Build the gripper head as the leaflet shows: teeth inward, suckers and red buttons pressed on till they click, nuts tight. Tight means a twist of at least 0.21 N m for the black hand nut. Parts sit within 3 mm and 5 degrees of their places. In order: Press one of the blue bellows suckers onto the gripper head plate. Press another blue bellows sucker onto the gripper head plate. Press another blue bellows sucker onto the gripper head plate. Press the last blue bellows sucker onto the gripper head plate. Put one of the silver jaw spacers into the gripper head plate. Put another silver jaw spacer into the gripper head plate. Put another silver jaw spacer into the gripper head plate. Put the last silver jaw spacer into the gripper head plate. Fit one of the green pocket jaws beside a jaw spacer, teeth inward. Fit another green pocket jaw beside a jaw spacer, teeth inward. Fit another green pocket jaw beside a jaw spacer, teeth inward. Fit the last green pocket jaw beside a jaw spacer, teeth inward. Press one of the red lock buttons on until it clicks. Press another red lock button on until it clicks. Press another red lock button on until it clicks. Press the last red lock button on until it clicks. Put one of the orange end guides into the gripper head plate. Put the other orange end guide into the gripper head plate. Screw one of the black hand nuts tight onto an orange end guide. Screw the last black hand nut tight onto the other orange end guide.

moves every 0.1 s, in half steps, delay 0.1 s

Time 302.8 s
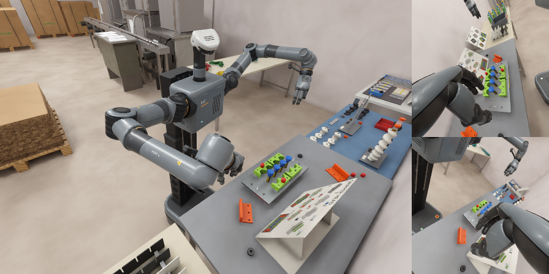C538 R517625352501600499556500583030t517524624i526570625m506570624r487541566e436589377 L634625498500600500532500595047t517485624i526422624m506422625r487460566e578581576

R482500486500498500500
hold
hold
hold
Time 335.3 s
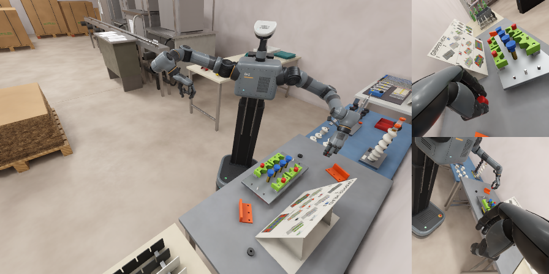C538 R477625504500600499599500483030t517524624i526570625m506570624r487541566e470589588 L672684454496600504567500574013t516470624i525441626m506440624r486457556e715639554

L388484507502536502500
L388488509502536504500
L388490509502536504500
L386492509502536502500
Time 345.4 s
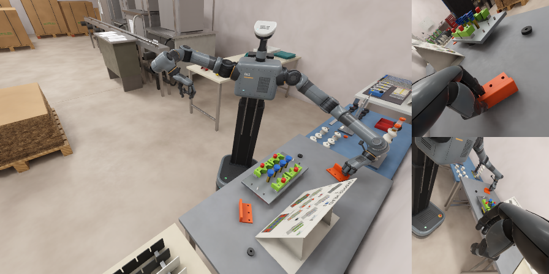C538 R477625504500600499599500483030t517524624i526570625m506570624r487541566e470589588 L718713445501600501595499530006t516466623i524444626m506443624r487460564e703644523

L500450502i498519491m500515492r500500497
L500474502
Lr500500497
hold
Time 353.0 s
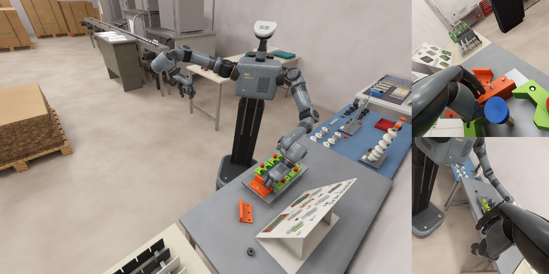C538 R477625504500600499599500483030t517524624i526570625m506570624r487541566e470589588 L589697409490599504577505564022t517473624i525434625m506434624r487460566e662651495

L528416519500498500500e548476501
L543412529500496498500
L555416535500496498500
L563420539500496498500
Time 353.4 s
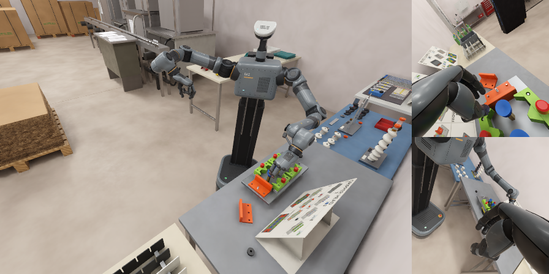C538 R477625504500600499599500483030t517524624i526570625m506570624r487541566e470589588 L597680415490599503575505566022t517473624i525434625m506434624r487460567e675647498

L565424541500496496500
L567426544502496496500
L569428546502496496500
L569430546500494498500
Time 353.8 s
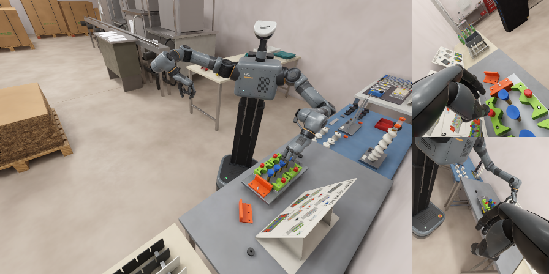C538 R477625504500600499599500483030t517524624i526570625m506570624r487541566e470589588 L613662425493600502572504569022t517473624i525434625m506434624r487460567e688642504

L571432546500494498500
L573432548502496496500
L573434548502496496500
L573434548500494496500
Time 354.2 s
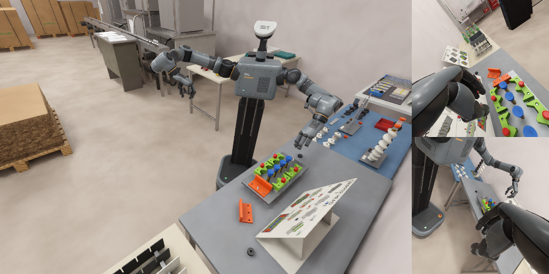C538 R477625504500600499599500483030t517524624i526570625m506570624r487541566e470589588 L626650434494600501570503571022t517473624i525434625m506434624r487460567e701635513

L575436548500494496500
L577438548502496496500
L577440550502496496500
L577442550500494496500
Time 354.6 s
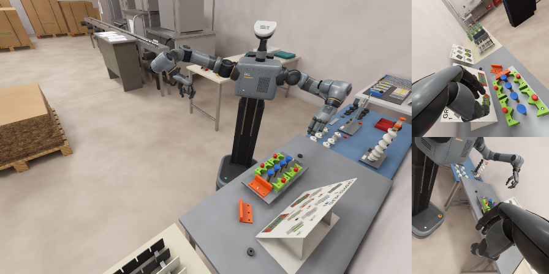C538 R477625504500600499599500483030t517524624i526570625m506570624r487541566e470589588 L642636444497600500567502574022t517473624i525434625m506434624r487460567e709629524

L575446548500494496500
L567456542502496496500
L557466535502496498500
L545480527502496498500
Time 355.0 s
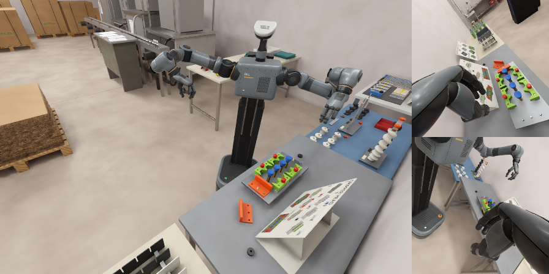C538 R477625504500600499599500483030t517524624i526570625m506570624r487541566e470589588 L657626454499600500564501577022t517473624i525434625m506434624r487460567e712631531

L534492521
L520498510
L508500504500500498500
hold
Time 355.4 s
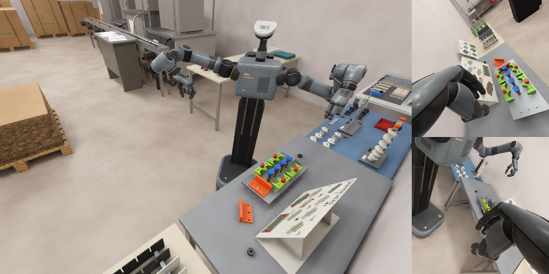C538 R477625504500600499599500483030t517524624i526570625m506570624r487541566e470589588 L661625456500600500564500577022t517473624i525434625m506434624r487460567e713633534

hold
B500500499
B500500494
B500500484
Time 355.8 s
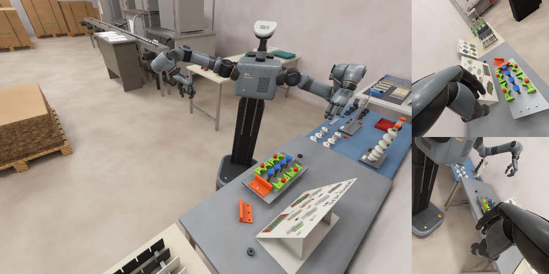C538 R477625505500600499598500482030t517524624i526570625m506570624r487541566e470589589 L660625456500600500564500577022t517473624i525434625m506434624r487460567e712633533

B500500471
R496500502 L496498500 B500500459
L494498500 B500500449
R496500504 B500500440
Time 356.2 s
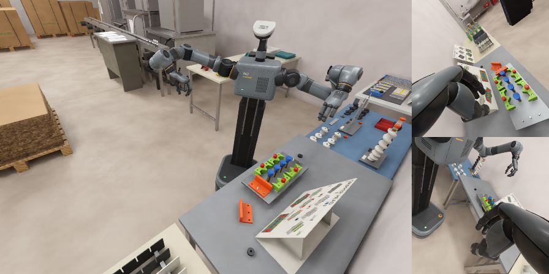C538 R468625519500600499596500472030t517524624i526570625m506570624r487541566e471589603 L645625450500600500572500569022t517473624i525434625m506434624r487460567e706633521

L498500500 B500500433
B500500428
B500500424
R500500502 B500500421
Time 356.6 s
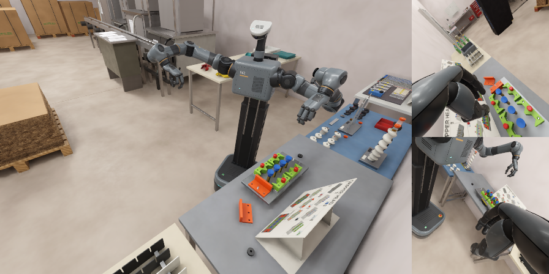C538 R455625552499600499587500450030t517524624i526570625m506570624r487541566e476589629 L611625442500600500586500550022t517473624i525434625m506434624r487460567e689633500

L498498502 B500500420
B500500421
B500500424
L502500500 B500500429
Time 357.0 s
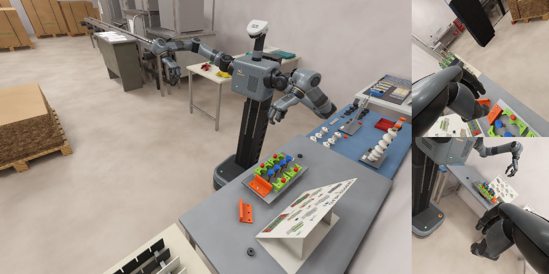C538 R451625582499600499574500433030t517524624i526570625m506570624r487541566e489589657 L580625443500600500595500532022t517473624i525434625m506434624r487460567e666632481

B500500436
R502500498 B500500444
B500500453
L502500498 B500500464
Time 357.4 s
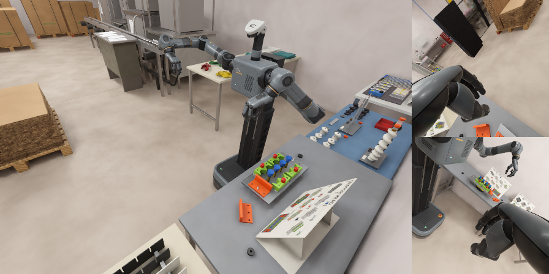C538 R452625607499600499562500421030t517524624i526570625m506570624r487541566e503589674 L555625448500600500599500515022t517473624i525434625m506434624r487460567e646632471

B500500475
R500498496 L504500498 B500500487
R500498494 B503500496
B510500501
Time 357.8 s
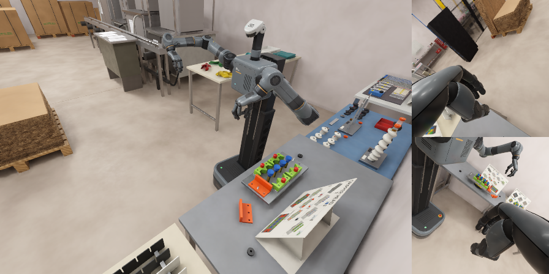C538 R453625613499600499558500418030t517524624i526570625m506570624r487541566e506589678 L549625450500600500600500510022t517473624i525434625m506434624r487460567e640633468

B520500501
L494504496 B531500500
B541500500
B549500500
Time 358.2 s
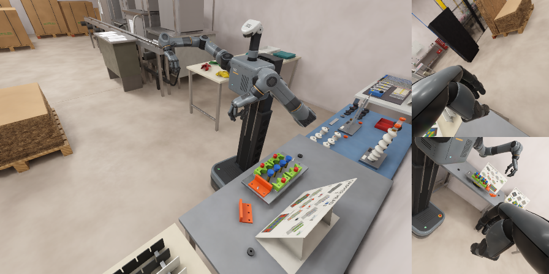C538 R443625607499600499558500419030t517524624i526570625m506570624r487541566e496589672 L539625444500600500599500510022t517473624i525434625m506434624r487460567e630633462

B556500500
B562500500
B566500500
B568500499
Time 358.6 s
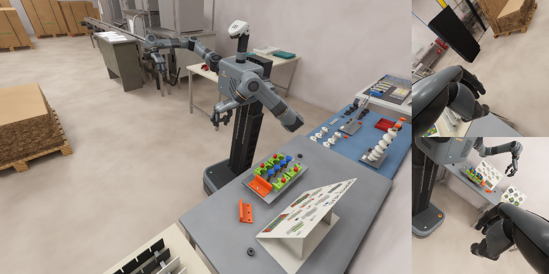C538 R420625594499600500558500419030t517524624i526570625m506570624r487541566e473589659 L517625430500600500599500510022t517473624i525434625m506434624r487460567e608633449

B568500499
B566500500
B562500500
B557500500
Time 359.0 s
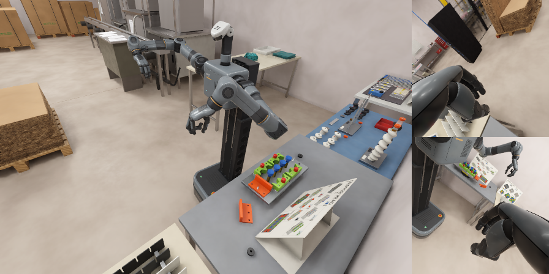C538 R395625579499600500558500419030t517524624i526570625m506570624r487541566e449589644 L491626416500600500600500510022t517473624i525434625m506434624r487460567e583633434

B550500500
B543500500
B533500500
B522500500
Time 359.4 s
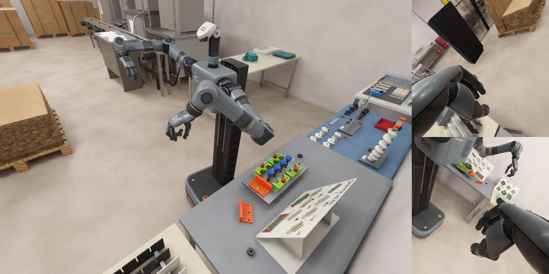C538 R378625569500600500558500419030t517524624i526570625m506570624r487541566e433589635 L475626406500600500600500510022t517473624i525434625m506434624r487460567e567633425

B511500500
B503500501
B500500506
B499500512
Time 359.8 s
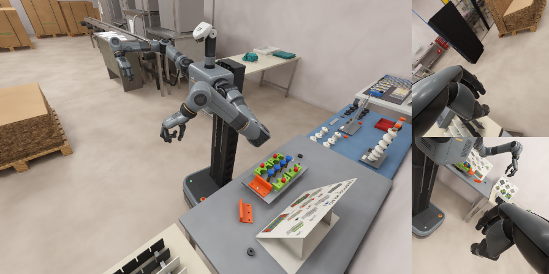C538 R377625568499600500558500419030t517524624i526570625m506570624r487541566e430589633 L474625405500600500599500510022t517473624i525434625m506434624r487460567e565633424

B500500519
B500500525
L500502496 B500500530
R502500498 B500500535
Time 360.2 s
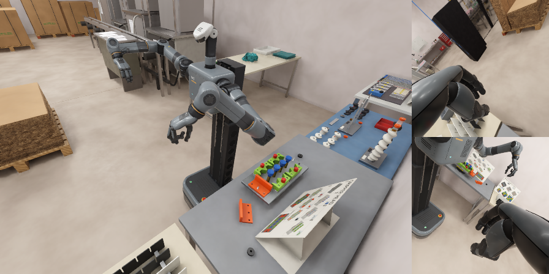C538 R375625558499600500564500423030t517524624i526570625m506570624r487541566e424589627 L483626402500600500599500517022t517473624i525434625m506434624r487460567e573633427

B500500540
B500500546
R500500498 L502500500 B500500551
B500500555
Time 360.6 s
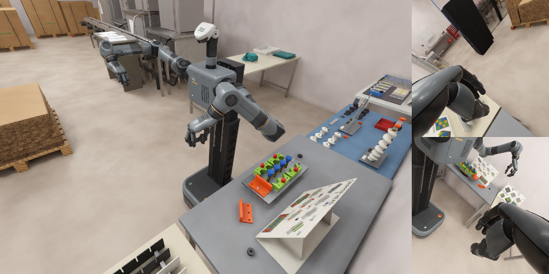C538 R375625535499600499575500434030t517524624i526570625m506570624r487541566e414589613 L506625398500600500595500532022t517473624i525434625m506434624r487460567e588633435

B500500559
B500500563
R502498500 L502500500500498500500 B500500568
B500500571
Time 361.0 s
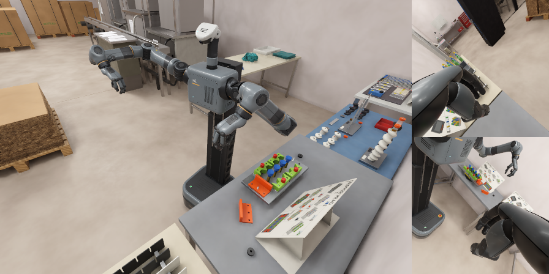C538 R378625511500600499585500447030t517524624i526570625m506570624r487541566e403589592 L530625397500600500588500548022t517473624i525434625m506434624r487460567e607633449

B500500575
B500500578
B500500581
L502498502 B500500583
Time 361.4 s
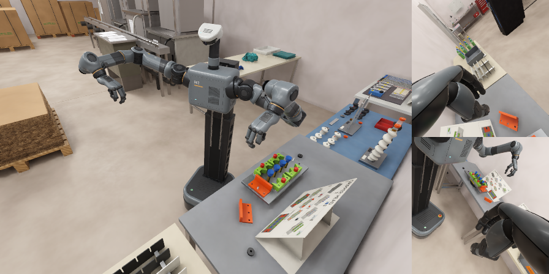C538 R389625479500600499595500467030t517524624i526570625m506570624r487541566e395589563 L563625403500600500575500567022t517473624i525434625m506434624r487460567e626633471

B500500585
R500500500 B500500586
B500500587
B500500587
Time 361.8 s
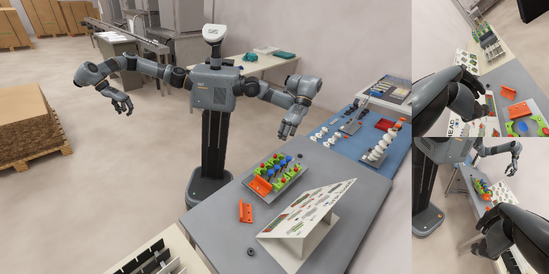C538 R410625448500600499600500492030t517524624i526570625m506570624r487541566e394589531 L598625418500600500555500583022t517473624i525434625m506434624r487460567e641633500

B500500588
B500500588
B500500588
B500500587
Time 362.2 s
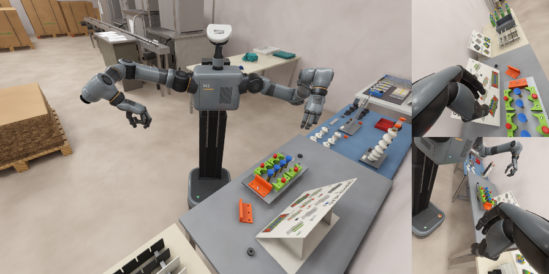C538 R438625422500600499598500518030t517524624i526570625m506570624r487541566e402589498 L627625442500600500532500595022t517473624i525434625m506434624r487460567e648633532

B500500585
B500500583
B500500581
B500500579
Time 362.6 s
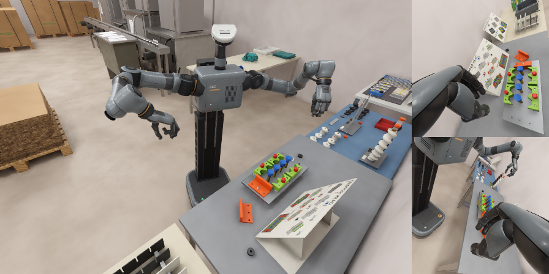C538 R471625406500600499591500542030t517524624i526570625m506570624r487541566e417589470 L649625471500600500508500600022t517473624i525434625m506434624r487460567e647633564

L500500500 B500500576
B500500572
B500500568
B500500564
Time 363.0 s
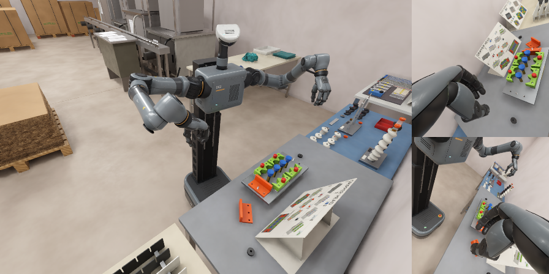C538 R506625398500600499578500563030t517524624i526570625m506570624r487541566e435589449 L663625504500600500484500599022t517473624i525434625m506434624r487460567e640633591

B500500560
B500500556
B500500551
L498500498 B500500546
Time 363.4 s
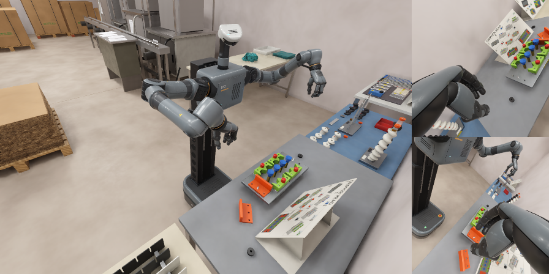C538 R527625397500600499568500573030t517524624i526570625m506570624r487541566e452589436 L667625525500600500469500595022t517473624i525434625m506434624r487460567e630633610

R498500500 B500500541
B500500536
B500500530
R498500500 B500500525
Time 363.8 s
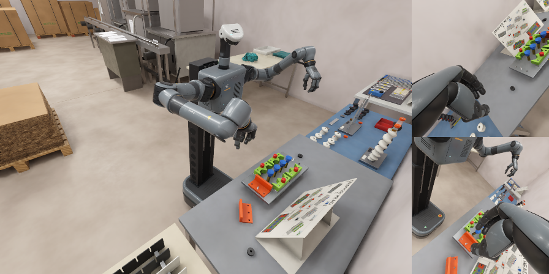C538 R544625399500600499559500581030t517524624i526570625m506570624r487541566e464589429 L668625542500600500458500591022t517473624i525434625m506434624r487460567e622633622

B500500519
R498500500 L500500498 B500500513
R496500500 L500500498500502500500 B500500507
hold
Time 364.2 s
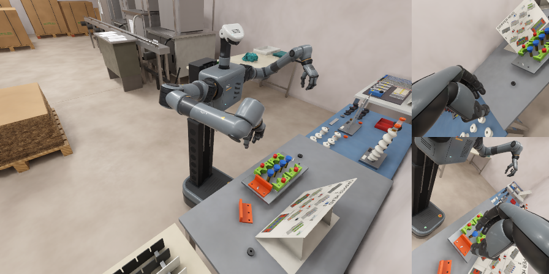C538 R549625400500600499556500583030t517524624i526570625m506570624r487541566e469589427 L668625547500600500456500590022t517473624i525434625m506434624r487460567e619633626

hold
hold
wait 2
R502500500
R504502500498496498500
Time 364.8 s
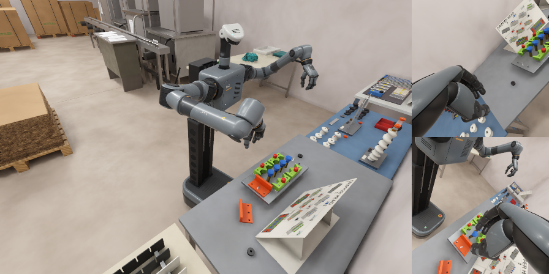C538 R549625400501600499556500583030t517524624i526570625m506570624r487541566e469589427 L668625547500600500456500590022t517473624i525434625m506434624r487460567e619633626

R510506500496492494500
R516512502494490490500
R520516502492486486500
R526518503490482482500
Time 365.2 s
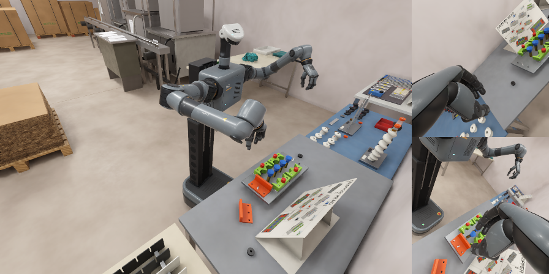C538 R552628400508600496550500587030t517524624i526570625m506570624r487541566e469589427 L668625547500600500456500590022t517473624i525434625m506434624r487460567e619633626

R532520505488478480500
R536524505486474478500e506514492
R542526507483470474500e504518492
R546528507481468470500e502518494
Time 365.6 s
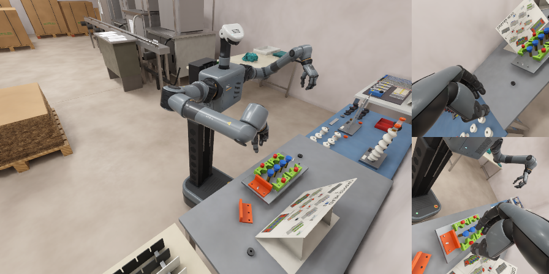C538 R561632401526596489532502595030t517524624i526570625m506570624r487541566e471592425 L668625547500600500456500590022t517473624i525434625m506434624r487460567e619633626

R550526511481468466500e502518494
R552526513479466462500e500520494 L500500502
R554528515475464457500e498520496
R554526517473462455500e498522496
